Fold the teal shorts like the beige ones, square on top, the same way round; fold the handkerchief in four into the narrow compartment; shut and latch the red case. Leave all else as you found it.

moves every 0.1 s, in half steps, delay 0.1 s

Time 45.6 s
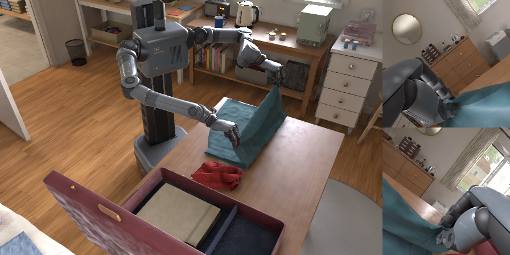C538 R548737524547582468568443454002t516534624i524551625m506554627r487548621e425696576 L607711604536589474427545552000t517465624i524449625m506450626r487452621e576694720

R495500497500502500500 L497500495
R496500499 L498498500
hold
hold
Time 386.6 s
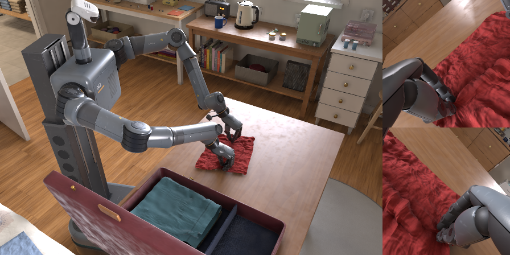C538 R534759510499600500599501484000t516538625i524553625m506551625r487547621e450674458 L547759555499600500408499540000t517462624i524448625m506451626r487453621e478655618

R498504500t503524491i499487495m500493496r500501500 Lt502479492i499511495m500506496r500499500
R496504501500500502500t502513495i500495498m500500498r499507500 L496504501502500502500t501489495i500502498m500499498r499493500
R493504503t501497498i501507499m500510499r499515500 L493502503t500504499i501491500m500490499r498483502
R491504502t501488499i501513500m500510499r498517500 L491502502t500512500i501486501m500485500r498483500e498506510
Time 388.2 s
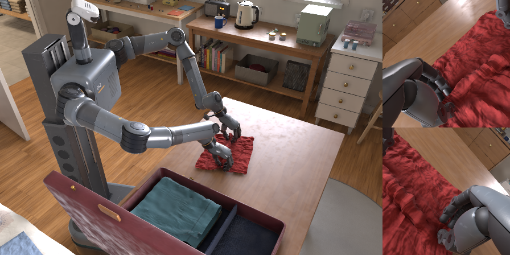C538 R530759511498600500599502484010t518539621i525567623m506565623r486565621e449673456 L543759556498600501408498540014t517465622i525435624m506435624r486434621e477656621

Rt500496502i500501501m500500501
R500502500499500494500t500496502i500502501 L500502500497500493500i500497501
R498502502497500483500t499497501r500499500 L498504500493500484500
R498502502497500483500i500501500m500499500r500498500 L497502504493498484500
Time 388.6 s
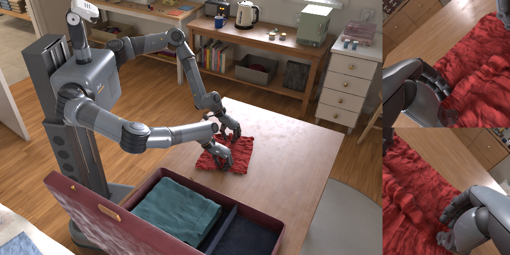C538 R530759511502600500599498484014t518535623i525568624m506565624r486563621e449673456 L543759555502600499408502540023t517473623i525433625m506433624r486433621e477657623

R500502500498500491500
Rt500498501 L502504500498500498500i500501500
Ri500501500 Lt499501501
hold
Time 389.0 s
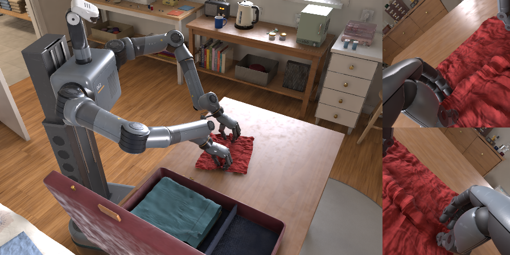C538 R530759511508600499598492484015t517535623i525569624m506564624r486562621e449673455 L543759556507600497408508539024t517474624i525433625m506433624r486433621e475662628

Rt500498500 Li500503499r500501500
Rt500503499i500498500m500499500 L502504500t500495500i499507499m500504500r501506500
R504504499t501509497i500494499m500497499 L506504499t500494500
R509502498t501515495i499491498m500496499 L509504498i500505500m500504500r501506500
R511500498t501513495m500496499 L509504498t500494499i500504500m500504500r501506500
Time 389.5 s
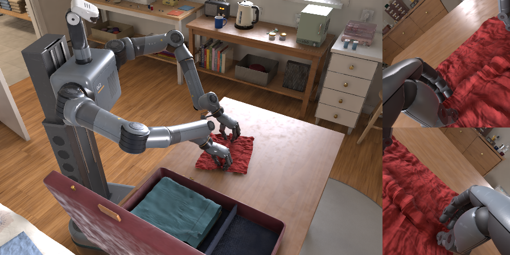C538 R530760511508600499598492484007t518540621i525565624m506562624r486562621e449673455 L544759556507600497408508539016t517470624i525439624m506437624r486438621e475662627

R509500498t501508497i500495499m500497499r500499500 L509504498t500494499i500504500m500504500r501506500
R507500497r500498500 L509504498i500505500m500504500r501506500
R509500498m500498500 L509504498t500496500i500505500m500504500r501506499
R508500500t501505499i500496499m500497500 L508502500t500496500i500505500m500504500r501506499
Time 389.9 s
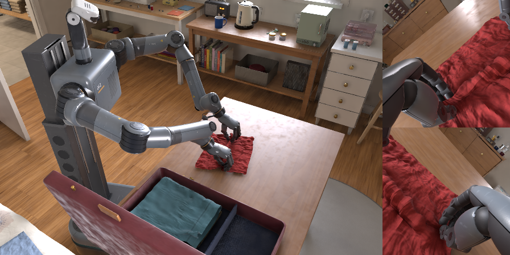C538 R532759510508600499598492484000t518547619i525561623m506560623r486560621e449673456 L545759555507600497408508539006t517465623i524444625m506441624r487446621e476662626

R506500499r500499500 L506502499t500496500i500505500m500504500r501506500
Rt501506498i500495499m500497499r500499500 Lt500495500i500505499m500504500
Rm500496499r500498500 Lt500495500i500505499m500505500
Ri500494498 Lt500494500m500505500
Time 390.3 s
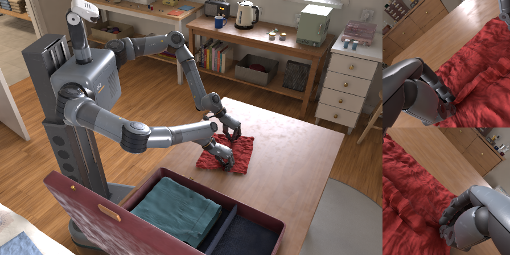C538 R533759510508600499598492484000t518547620i525562624m506559624r486559621e450673456 L546759555507600497408508539000t516463624i524448625m506446625r487452621e476662626

Rt501507497 L502504500t500498499m500505500
Ri499493498r500499500 Lt501492498m500502499
Rm500496498 Lt502484495i499509497m500504498
Lt503477492i499512495m500505497
Lt503476491i499514495
hold
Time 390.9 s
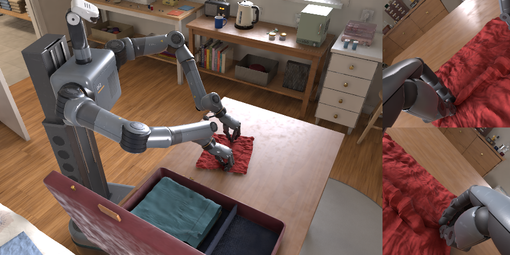C538 R533759510508600499598492484000t518547620i525561624m506558624r487557621e450673456 L546759555507600496408508539000t516462625i524448625m506449625r487453621e476662626

R500498500t500502499i500497499m500499499r500503500
R500492500502500502500t499488502i500504500m500507500r499509500 Lt503476491
R498492502t499476504i501510501m500513501r499514500
R496496501t499476503i501512501m500513501r499512500 Lm500506497
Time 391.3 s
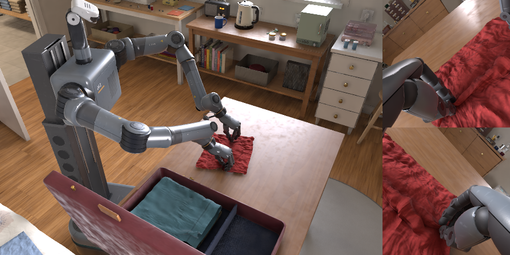C538 R533759510507600499598493484000t518545620i525561623m506560624r486561621e449673456 L546759555507600496408508539000t516463625i524449625m506449625r487453621e476662626

R493498503r499508500
R493498503i500503500
R491500502498500498500
R491500502499500496500
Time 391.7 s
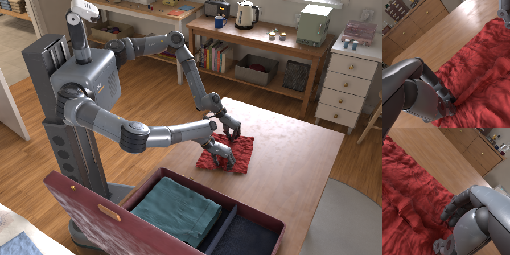C538 R531758511507600499598493484035t517522623i526573624m506572625r485573621e449672455 L546759555507600496408508539000t516463625i524449625m506450625r487453621e476662626

R494500501499500496500
R498500502499500496500
hold
R500502500
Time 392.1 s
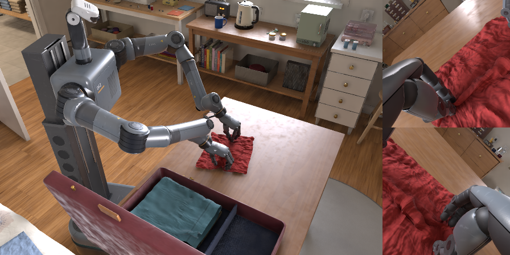C538 R530758511511599498598489484035t517521623i526573624m506573625r485574621e449672454 L546759555507600496408508539000t516463625i524449625m506450625r487453621e476662626

R500502500
hold
hold
R502504500
R502508500
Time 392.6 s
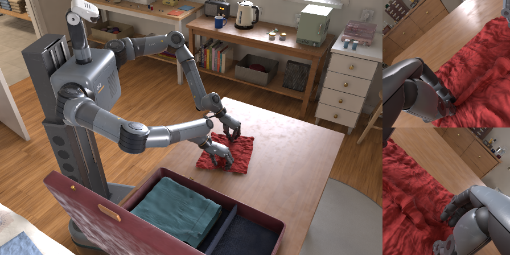C538 R530758511510599498598489484035t517521623i526573624m506573625r485574621e449672455 L546759555507600496408508539000t516463625i524449625m506450625r487453621e476662626

R500508500
hold
Rt500499501
hold
Rt500500501i500499500m500498500r500498500
R502504498t500505500i500496500m500495500r500495500
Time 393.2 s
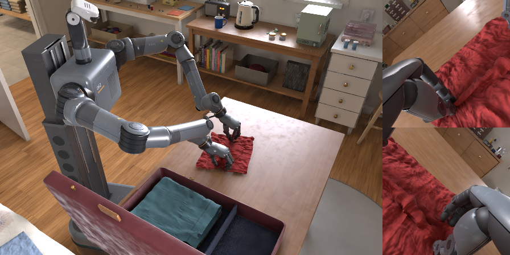C538 R530759511510599498598489484034t517522624i526573624m506572625r485573621e449672455 L546759555507600496408508539000t516463625i524449625m506450625r487453621e476662626

R505504497m500495500r500495500
R507506497t500506500i500496500m500495500r500495500
R509504498t500505500i500496500m500495500r500495500
R509504498i500496500m500495500r500495500
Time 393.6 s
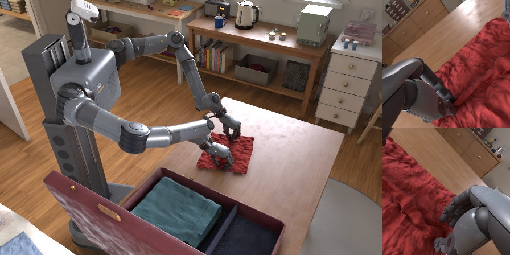C538 R531759511510599498598490484023t516527624i525568625m506566625r486567621e449673455 L546759555507600496408508539000t516462625i524449625m506450625r487453621e476662626

R508506500t500505500i500496500m500495500r500495500
R506506499t500505500i500496500m500495500r500495500
R507506497t501505500i500496500m500495500r500495500
R507506497t501505500i500495500m500495500r500494500
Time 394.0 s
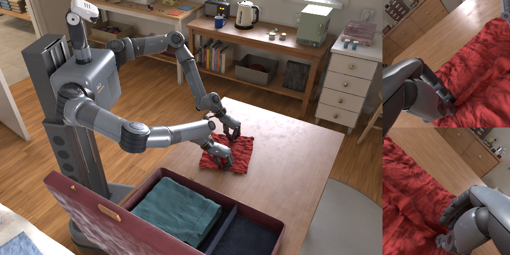C538 R533759510510599498598489484012t516532624i525563625m506559625r486560621e449673456 L546759555507600496408508539000t516462625i524449625m506450625r487453621e476662626

R507506497t500505500i500495500m500495500r500494500
R506506499t500505500i500495500m500495500r501494500
R508506500t500505500i500495500m500495500r501494500
Rt500505500i500495500m500494500r501494500
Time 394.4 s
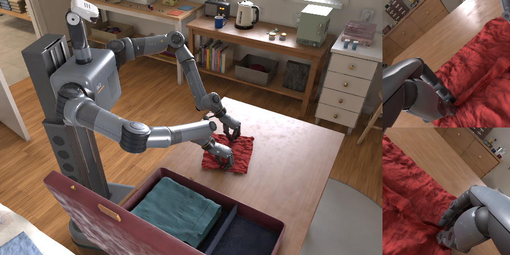C538 R534759510510599498598489484001t516537624i524557625m506553625r487553621e450673456 L546759555507600496408508539000t516462625i524449625m506450625r487453621e476662626

Rt500506500i499495500m500494500r500495499
R500506498t500507499i499494499m500495499
R500506498t501503499i499493499m500498499
Rt501508498i500496499m500496498r500499500
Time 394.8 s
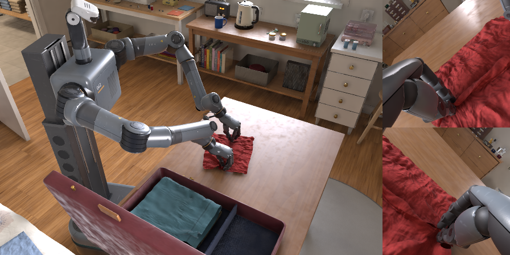C538 R534759510511599498598489484000t516537625i524554626m506551626r487548621e450673456 L546759555507600496408508539000t516462625i524449625m506450625r487453621e476662626

Rt502516495i499493497m500494497
Rt502523492i499490495m500492496
Rt503526491i499488495m500490496
Ri499489495
Rt503527490i499489495
Ri499488495m500491495
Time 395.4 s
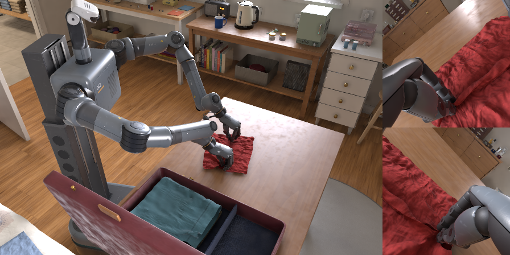C538 R534759510511599498598489484000t516537625i524551625m506551626r487547621e450673456 L546759555507600496408508539000t516462625i524449625m506450625r487453621e476662626

R498506500
R498498500 L502496500
R498488498502500502500 L502486500
R500472498 L504472501500500498500
R500460500500500502500 L504462501
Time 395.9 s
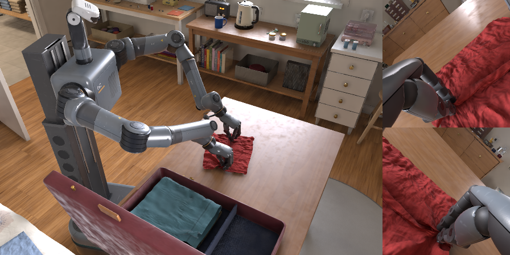C538 R534756510510600499598490484000t516537625i524551625m506550626r487547621e449671455 L547756555507600497408508539000t516462625i524449625m506450624r487453621e476660626

R498456500500500500500 L504458501498500498500
R500458498502500498500 L506458499498500498500e498470500
R505460497502500498500 L508458500e496466501
R507460495503500496500 L509460498500500498500e496470501
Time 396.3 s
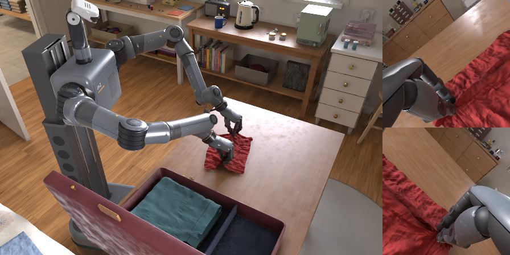C538 R535747509510599500598490484000t516537625i524551625m506550626r487547621e448666453 L548746555509600496408510539000t516462625i524449625m506450624r487453621e475653627

R509460496503500496500 L507462497499500496500e496476501
R511460496503500496500 L509460498e496478501
R511462496503500496500 L511460498498498498500e496480501
R513460496503502496500 L513460496499498496500e496478499
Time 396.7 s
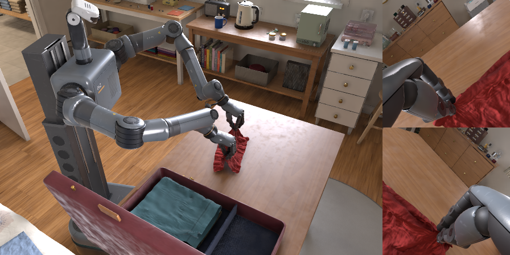C538 R537738509513599502598487483000t516537625i524551625m506550626r487547621e447663451 L550738554511599495409513538000t516462625i524449625m506450624r487453621e474648628

R515462495503502496500 L515462497499498496500
R518462493501502494500 L517464495499498496500
R520464494501502494500 L522464494499496496500
R522468494503502495500 L522466492499496496500
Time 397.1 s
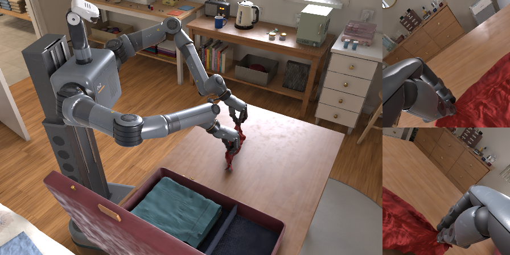C538 R541730507517599503597484482000t516537625i524551625m506550626r487547621e447660450 L554730553515599494408516536000t516462625i524449625m506450624r487453621e473645627

R524472493503502495500 L524470493499498496500
R526474491501502494500 L526476493499498496500
R531478490499502494500 L530478492497498493500
R532482492499502494500 L533480490497498493500
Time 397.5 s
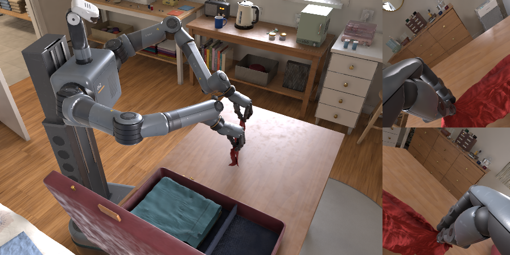C538 R547724505521598504596480480000t516537625i524551625m506550626r487547621e447659451 L560724551519598493408520535000t516462625i524449625m506450624r487453621e474644624

R528486493501502494500 L528486493
R520490494 L520490494498500498500
hold
R502498500500500498500 L502498498
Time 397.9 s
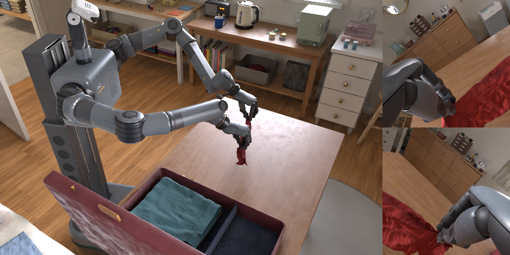C538 R551722504523597504595478479000t516537625i524551625m506550626r487547621e448659452 L565722550521598492409522534000t516462625i524449625m506450624r487453621e475644622

hold
hold
hold
hold
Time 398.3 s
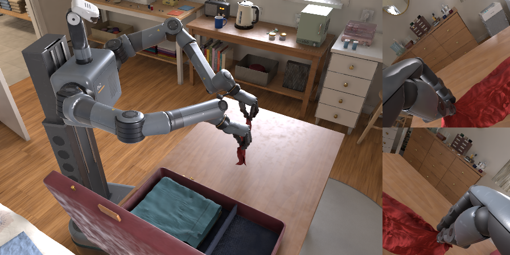C538 R551722504524597504595477479000t516537625i524551625m506550626r487547621e448659452 L565722550521598492409522534000t516462625i524449625m506450624r487453621e475644622

hold
hold
hold
hold
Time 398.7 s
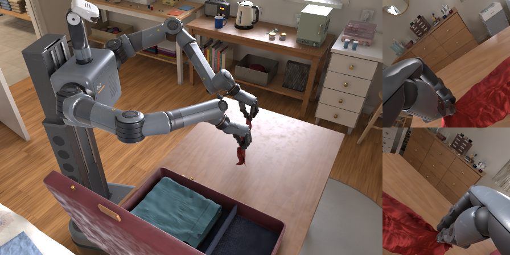C538 R551722504524597504595477479000t516537625i524551625m506550626r487547621e448659452 L565722550521598492409522534000t516462625i524449625m506450624r487453621e475644622

hold
hold
hold
hold
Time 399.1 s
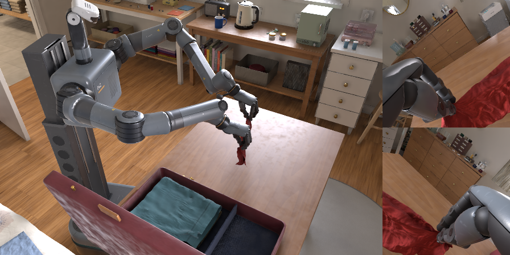C538 R551722504524597504595477479000t516537625i524551625m506550626r487547621e448659452 L565722550521598492409522534000t516462625i524449625m506450624r487453621e475644622

hold
hold
hold
R496510499 L496512501498500498500e502508502
R491524502500500498500 L491524502499500496500
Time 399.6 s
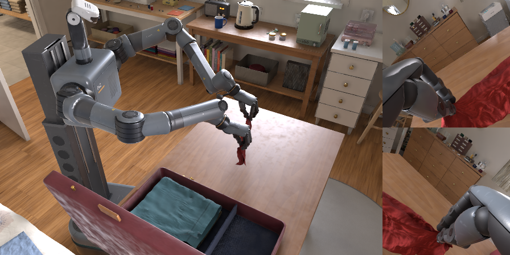C538 R551722504524597504595477479000t516537625i524551625m506550626r487547621e448659452 L564723550521597492409523534000t516462625i524449625m506450624r487453621e475645622

R483536505501500494500 L482536507497500493500
R476538505502500492500 L476538507496500491500
R466536507 L465538511498500491500
R459534512498500498500 L459532512497500493500
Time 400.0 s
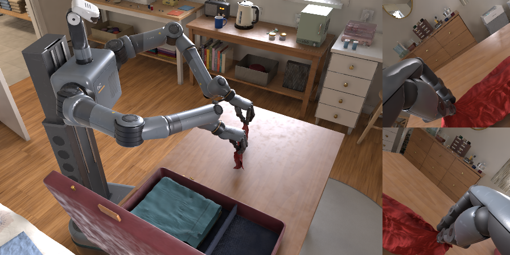C538 R546731506528596505594474479000t516537625i524551625m506550626r487547621e447662450 L559731552527596490410528534000t516462625i524449625m506450624r487453621e474653629

R457530512498500498500 L457528512497500493500
R455526511 L455528511497500495500
R455524511 L454526513499500496500e487512524
R454524513 L454524513498500498500e485512525
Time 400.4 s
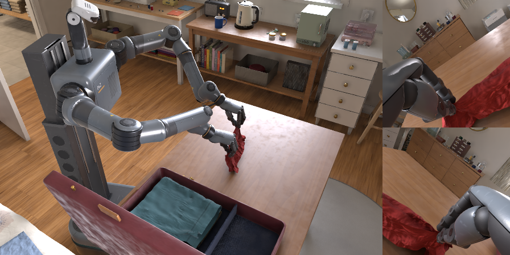C538 R538736508529596505594472479000t516537625i524551625m506550626r487547621e445664448 L551736554530595489411532533000t516462625i524449625m506450624r487453621e472658634

R454526513 L455524511498500498500e485516525
R455528511 L454528513498500498500e485516524
R459526512 L459528512
R459532512 L457532512
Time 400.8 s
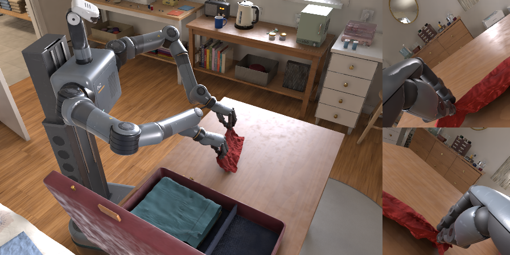C538 R528742511529596505594473479000t516537625i524551625m506550626r487547621e444666446 L541742557532594488412534532000t516462625i524449625m506450624r487453621e469661640

R459532512 L459530512
R459532512 L459532512
R459530512 L459532510
R459530512 L459530510
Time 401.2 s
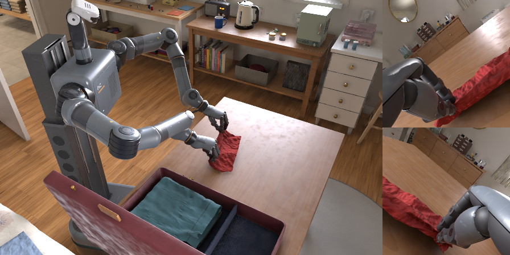C538 R518749514529596505594473479000t516537625i524551625m506550626r487547621e442670445 L531749560532594488412534532000t516462625i524449625m506450624r487453621e465666644

R459530512 L457530512e492510509
R459528510 L459528512
R465522509 L467522510
R476518507 L476518505
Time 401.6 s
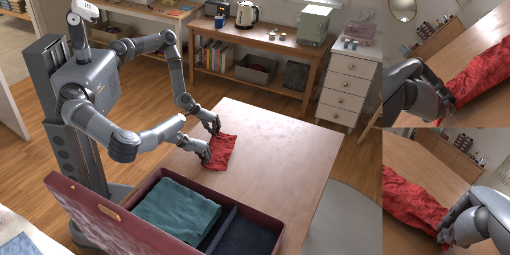C538 R510755516529596505594473479000t516537625i524551625m506550626r487547621e442674445 L523755562532594488412534532000t516462625i524449625m506450624r487453621e463668646

R489510504 L487510502
hold
hold
hold
R504484499500500502500 L504486499503500507500
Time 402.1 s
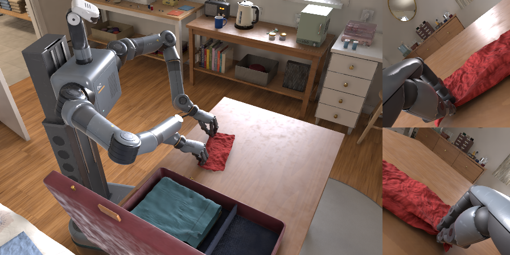C538 R508757517529596505594473479000t516537625i524551625m506550626r487547621e442675445 L521757562532594488412534532000t516462625i524449625m506450624r487453621e463669647

R509468496501500506500 L511470496504500511500
R513452496502500511500 L517450495507500518500
R513442496503500515500 L517438497510500522500
R510430500505500517500 L512430500511500525500e505418487
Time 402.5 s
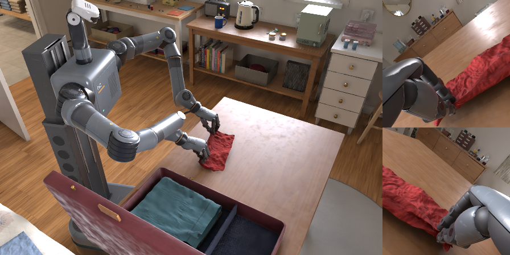C538 R510751516524597505595477479000t516537625i524551625m506550626r487547621e442671444 L523751562524597491409526533000t516462625i524449625m506450624r487453621e463663646

R502426502504502519500 L505428503511502527500
R496422509504502519500 L503422507511502527500
R492426511506502522500 L498426510511502527500
R487440514506504522500 L496440511511504527500
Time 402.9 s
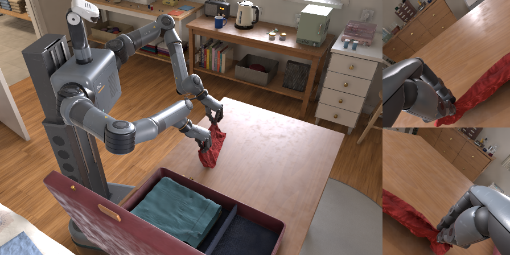C538 R510733517510599509597493477000t516537625i524551625m506550626r487547621e441659443 L524733563503600499407504536000t516462625i524449625m506450624r487453621e462642643

R484456517504504521500 L491458513509504526500
R475474523504504519500 L485474522507504524500e488458489
R467484532505506517500 L477484532507506524500
R455490542505508517500 L466490538505506524500
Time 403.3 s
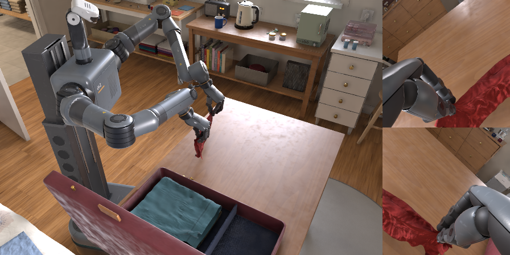C538 R506725521496599512596507474000t515537625i524551625m506550626r487547621e442656444 L522725566487599504409487539000t516462625i524449625m506450624r487453621e460634642

R447492549505508517500 L458494545506506522500
R445494550505508517500 L456498546506506522500
R445498548505506517500 L456498544506506522500
R446500546505506515500 L459500541506506520500
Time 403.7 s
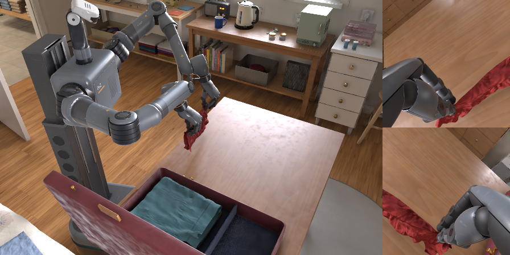C538 R493723532483597517592521468000t515537625i524551625m506550626r487547621e446656450 L512723576470595510415469543000t516462625i524449625m506450624r487453621e453632647

R446502546505506513500 L459504541507506516500
R446506544505506513500 L459506541507506516500
R447510542505506513500 L460510539507506516500
R454514538504506511500 L461516531507504514500
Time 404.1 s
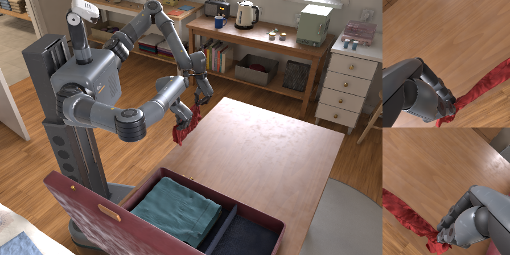C538 R481724543474594522588532465000t515537625i524551625m506550626r487547621e450659455 L502724585459590515422457545000t516462625i524449625m506450625r487453621e448633652

R461520529502504509500 L466520526506504511500
R474526517501502506500 L476526518
R484530511 L484530509502502502500
R493520505 L493520505
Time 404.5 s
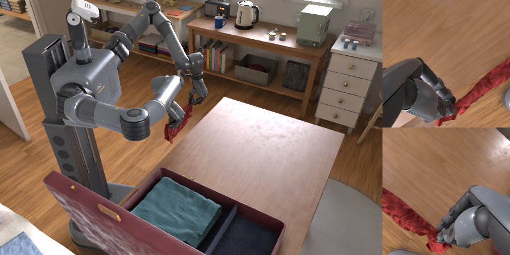C538 R474729548470592524585537463000t515537625i524551625m506550626r487547621e452662459 L496729591454587519426451545000t516462625i524449625m506450625r487453621e447635654

hold
hold
hold
hold
